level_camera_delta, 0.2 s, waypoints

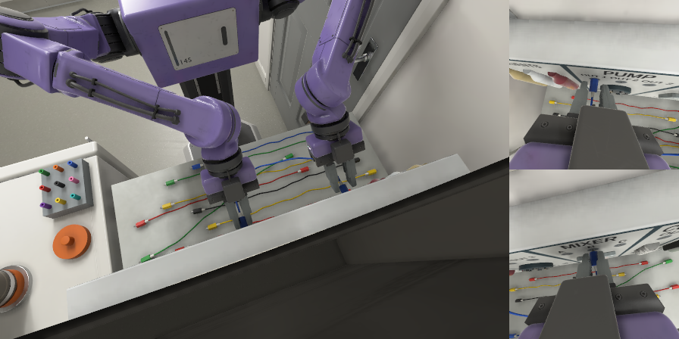R -25 519 96, 21 77 -60, -94 0 -33, 14. L 189 512 173, 34 76 -56, -93 20 -30, 25. Base. Camera 776, 0 93 37, 100 0 0

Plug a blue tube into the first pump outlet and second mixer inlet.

R501497490497501499495 L487479522500500500500 B500500500
